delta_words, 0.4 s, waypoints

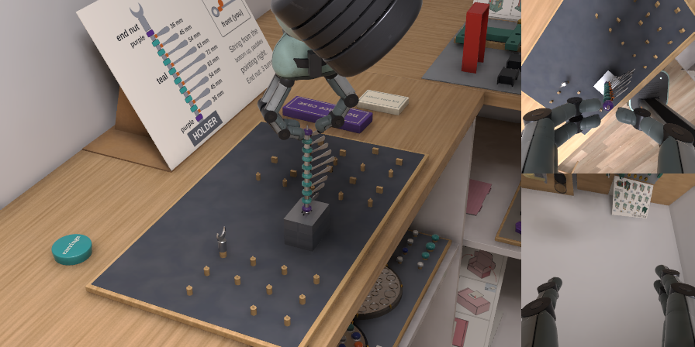R 876 -110 1089, 12 39 91, -99 -5 16, 126, tips 0 -75 146, 12 74 147, -12 74 147. L 40 533 961, 0 100 0, 98 0 22, 18, tips 0 18 129, 12 -17 131, -12 -16 130. Base. Camera 1537, -2 53 85, 100 5 0

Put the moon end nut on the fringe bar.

R right 0 L left 11 up 23 away 1 open 1t500499500i500500500m500500500
